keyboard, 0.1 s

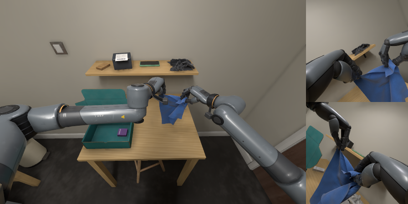R 166 399 464, -41 80 44, -39 -59 71, 0, tips 15 43 122, 24 56 124, 6 57 125, -13 51 121. L 49 355 467, 31 85 41, -23 49 -84, 0, tips 14 -45 123, 24 -50 125, 6 -52 126, -13 -47 121. Base. Head 0 42. Camera 1460, 0 67 74, 100 0 0

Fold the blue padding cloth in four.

R> f1 L> r3 i1 j1
